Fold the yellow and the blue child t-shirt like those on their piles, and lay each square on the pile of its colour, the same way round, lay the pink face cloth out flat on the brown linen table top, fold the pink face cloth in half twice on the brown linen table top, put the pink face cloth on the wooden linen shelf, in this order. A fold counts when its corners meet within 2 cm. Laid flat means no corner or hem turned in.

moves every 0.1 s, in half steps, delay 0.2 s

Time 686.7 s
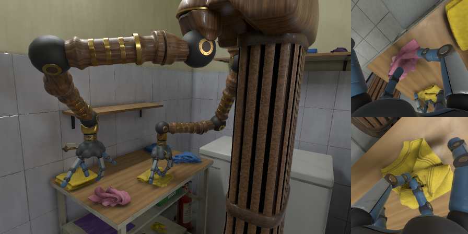C511 R483642541500600500411500546000t500491680i615500677m500511680r371500671e575573590 L402620485500600500412500548055t500537679i646500657m500463679r357500661e413489402

R506498498t500497497i516500492m500500496r491500493
R508500497t500487499i520500489m500511499r490500493
R508500497t500483501i522500486m500514500r481500485
R508498497t500486501i516500489m500515502
R509496498t500494500i512500491m500508501r490500491
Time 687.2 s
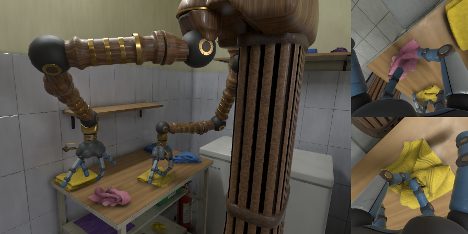C511 R484642540500600500411500545017t500480679i634500667m500517678r364500666e576573590 L402620485500600500412500548055t500537679i646500657m500463679r357500661e413489402

R509492498t500500499
R508488497
R508484497
R506478498
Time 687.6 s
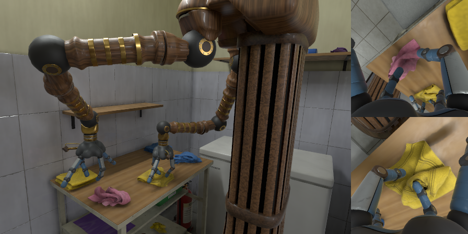C511 R485641540500600500411500546030t500475679i645500659m500525679r355500658e576573591 L402620485500600500412500548055t500537679i646500657m500463679r357500661e413489402

R501472502
R497470502
R492468506e483492508
R485468510
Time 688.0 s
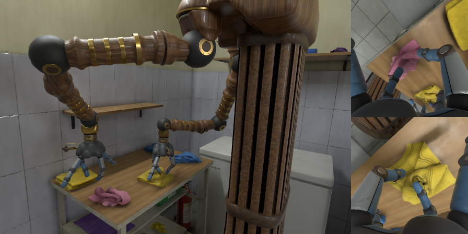C511 R485635539500600500411500545030t500475679i645500659m500525679r354500657e576572591 L402620485500600500412500548055t500537679i646500657m500463679r357500661e413489402

R473474514
R465480517i502500498
R461486518
R462492520
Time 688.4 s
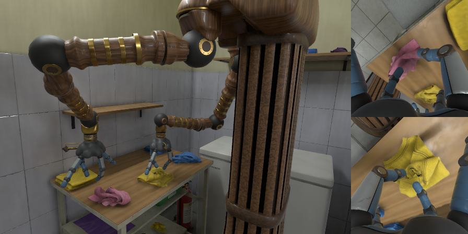C511 R479630542500600500411500545030t500475679i645500659m500525679r354500657e570571592 L402620485500600500412500548055t500537679i646500657m500463679r357500661e413489402

R470498516
R480498511
R492498506
hold
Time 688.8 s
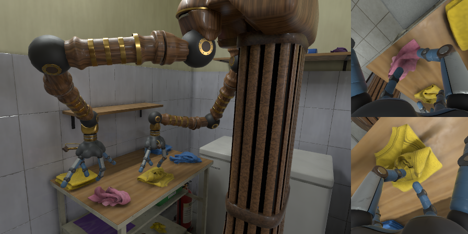C511 R472629546501600500411501545030t500475679i644500659m500525679r354500657e564569592 L402620485500600500412500548055t500537679i646500657m500463679r357500661e413489402

hold
hold
R491500502497506500500i502500498m500499499
R481502505496514498500t500503498i501500499m500494497r502500502
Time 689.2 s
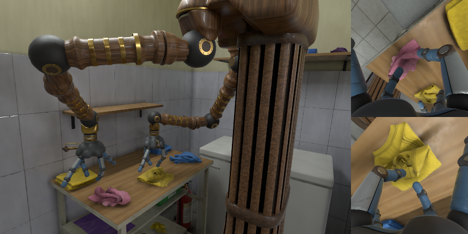C511 R471629546500600500411500545030t500475679i644500659m500525679r354500657e564569592 L402620485500600500412500548055t500537679i646500657m500463679r357500661e413488402

R478504505496520495500t500502500i502500498m500498500r500500501
R477506506496524495500t500501500m500499500
R477512506496528495500t500503499i500500499m500496498r504500503e474500487
R478516507493528495500t500501501i503500497m500499501r501500500
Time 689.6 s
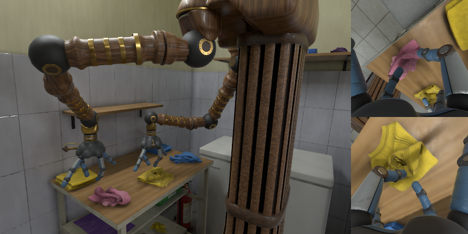C511 R466630547503600497419505558026t500477678i643500660m500522678r354500657e560570589 L402620485500600500412500548055t500537679i646500657m500463679r357500661e413489402

R481518508493530495500t500501500i503500497m500498500
R485520504493530495500t500503499i502500498m500496498r497500498
R493524501495524497500t500500501i503500497m500501501r494500494
R498528501498518497500i503500497r495500496
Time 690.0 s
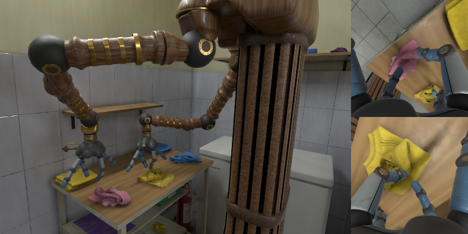C511 R461634548507599491434512574021t500479678i641500662m500520678r360500663e556571585 L402620485500600500412500548055t500537679i646500657m500463679r357500661e413489402

R502534503t500498501i506500494r496500496
R503536500
R503536500500500503500e500502497
R503532500
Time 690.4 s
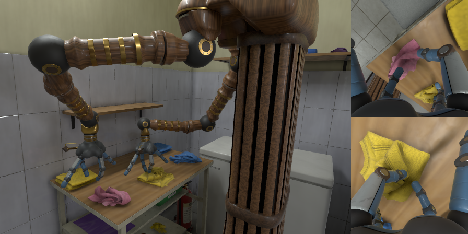C511 R461642548508599489441514579023t500478679i640500663m500521679r355500658e556572582 L402620485500600500412500548055t500537679i646500657m500463679r357500661e413488402

R503518500
hold
hold
R504500499499498498500t500499500m501503500
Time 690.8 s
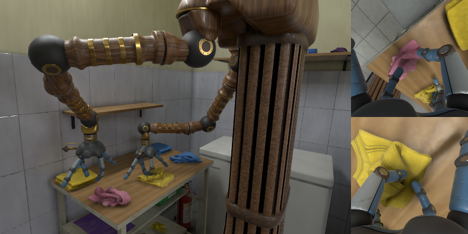C511 R461646548508599489441514579023t500479678i640500663m500521679r354500658e557573582 L402620485500600500412500548055t500537679i646500657m500463679r357500661e413489402

R506498498498496497500t500492500m501509500
R506498495499498498500t500485500m501517500
R508498494501500502500t500477500m500524500
R508498494t500474500m500529500
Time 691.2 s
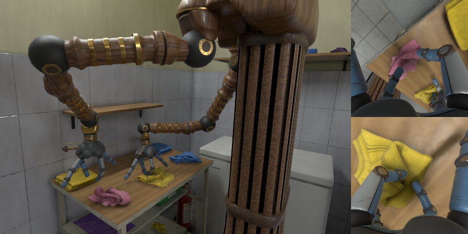C511 R461646547509599488440515578035t500472678i640500663m500527678r354500658e556572582 L402620485500600500412500548055t500537679i646500657m500463679r357500661e413489402

R508498494502502503500t500472499m500531499
R506498495504502502500t500473497m500531497
R506498495t500491500m500515499
R506500495501500502500t500503502m500499502
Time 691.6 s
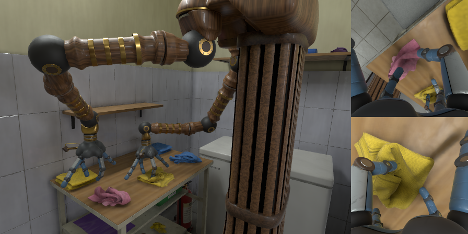C511 R462645546507599490440512579102t500439677i640500663m500561677r354500658e558574581 L402620485500600500412500548055t500537679i646500657m500463679r357500661e413489402

R506500495502500503500t500509502m500491503
R506498495m500491502
R508498494501500502500t500502500
R508498494t500503500r500500501
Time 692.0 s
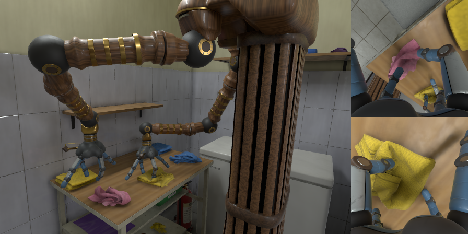C511 R463646545506599491440511579098t500442679i640500663m500560679r354500658e559574580 L402620485500600500412500548055t500537679i646500657m500463679r357500661e413489402

R506498495503500500500t500507499i503500498m500493499r505500504
R506500498t500509499i498500502m500490498r508500506
R508500497501500502500t500506499i494500504m500492499r508500506
R506498495i493500505r508500506
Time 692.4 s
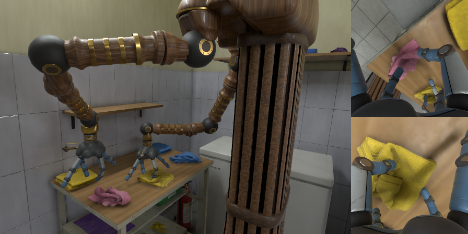C511 R464646544506600493440509580085t500448678i641500662m500553678r358500661e560575579 L402620485500600500412500548055t500537679i646500657m500463679r357500661e413489402

R506498495501502502500t500502500r506500505
R506498495t500501501i496500503m500500501r505500504
R506500495i498500501m500501501
R506500495i501500499r499500499
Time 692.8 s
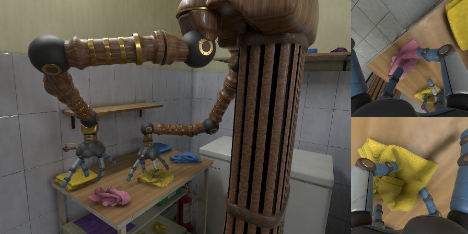C511 R465645543505600493441508580078t500452678i634500667m500549678r366500667e561576578 L402620485500600500412500548055t500537679i646500657m500463679r357500661e413489402

R508500494501500502500i504500497r496500497
R508498494i506500496r494500496
R506498495i506500496r494500496
R506500495i505500496r496500497
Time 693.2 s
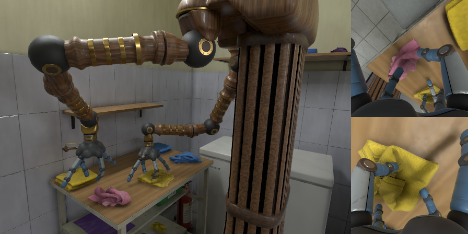C511 R465645541504600494441507580078t500452678i636500666m500550678r364500665e562576577 L402620485500600500412500548055t500537679i646500657m500463679r357500661e413489402

R506500495501500502500i503500497r497500498e495496504
Ri503500498r498500498
Rr498500498
Ri502500498r498500498
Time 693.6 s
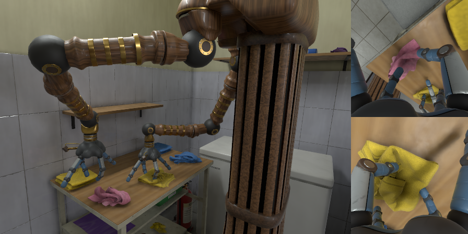C511 R466645541504600495441506580078t500452678i641500662m500550678r358500661e563576578 L402620485500600500412500548055t500537679i646500657m500463679r357500661e413488402

hold
R503496500i501500499r495500496
R503484500500500500500t500498500i502500499m500501500r495500496
R501470502t500495500i503500498m500503500r495500496
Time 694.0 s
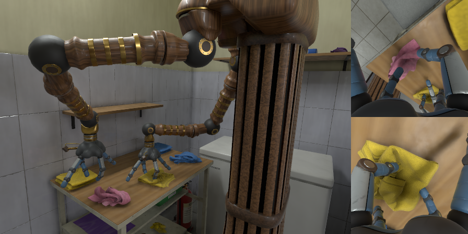C511 R466645540504600494441507580078t500452678i643500660m500550678r359500662e563576578 L402620485500600500412500548055t500537679i646500657m500463679r357500661e413489402

R501460502500498500500t500494500i502500498m500504500r496500496
R504456502501494502500t500495500
R513456500505486503500
R521456501507480505500i504500496e501490524
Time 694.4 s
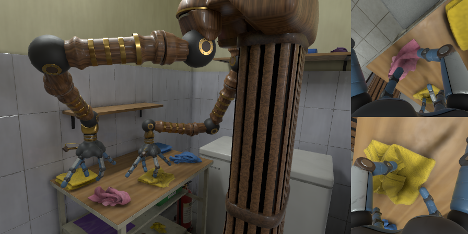C511 R466637541503600495439506579088t500446678i643500660m500554679r355500658e562575579 L402620485500600500412500548055t500537679i646500657m500463679r357500661e413488402

R526462500505482503500i505500496
R526472500504484502500
R517484499
Ri501500499
